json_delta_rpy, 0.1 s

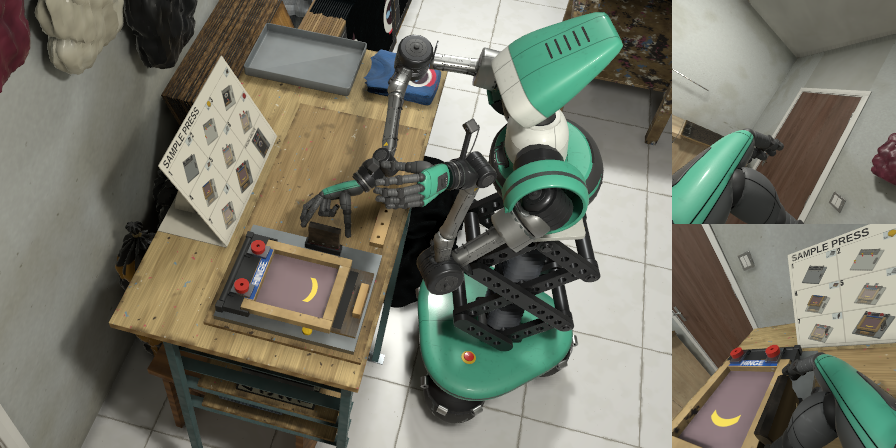R 562 190 104, 21 79 -58, 97 -25 1, 96, tips 15 -11 123, 24 103 125, 6 104 125, -10 40 66, -22 39 59. L 450 326 457, 99 -12 -9, -15 -89 -44, 96, tips 15 12 123, 21 -106 124, 4 -106 125, -13 -107 122, -28 -104 102. Base. Camera 571 1400 1640, -2 -62 -78, -100 -2 4

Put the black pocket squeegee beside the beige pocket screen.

{"right": {"position": {"x": -1.8, "y": -6.5, "z": 6.8}}}
